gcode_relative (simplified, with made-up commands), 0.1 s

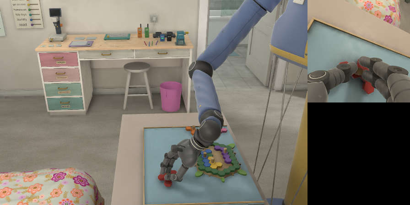R 710 -1 52, 46 -34 -82, -14 -94 31, 4, tips 0 -14 176, 15 9 178, -15 17 178. Camera 1095 912 833, -31 -85 -43, -94 35 -1

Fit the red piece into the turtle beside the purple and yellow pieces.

G91 G1 X-3.1 Y-0.3 Z12.9 A-0.5 B0.0 C2.5 S1.0
